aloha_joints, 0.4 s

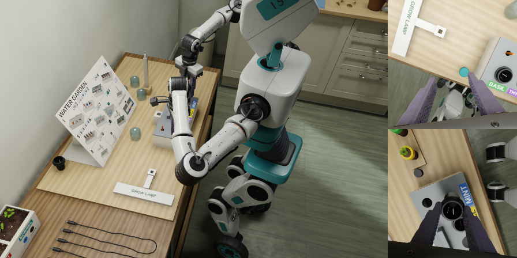R joints 112 10 -104 94 -69 79 4, 411 11 157, 0 0 -100, -97 25 0, 41. L joints 96 82 -73 135 -73 105 -79, 290 321 190, 0 0 -100, 71 -70 0, 61. Torso joints 327. Base. Camera -142 1102 1148, 29 -64 -71, -88 -47 6
[1.679, 1.437, -1.276, 2.359, -1.272, 1.839, -1.382, 0.47, 1.956, 0.182, -1.811, 1.646, -1.198, 1.383, 0.067, 0.32, 0.327, 0.000, 0.000, 0.000]

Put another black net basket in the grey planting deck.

[1.679, 1.436, -1.276, 2.359, -1.272, 1.838, -1.382, 0.47, 1.945, 0.183, -1.818, 1.650, -1.210, 1.372, 0.069, 0.30, 0.327, 0.000, 0.000, 0.000]
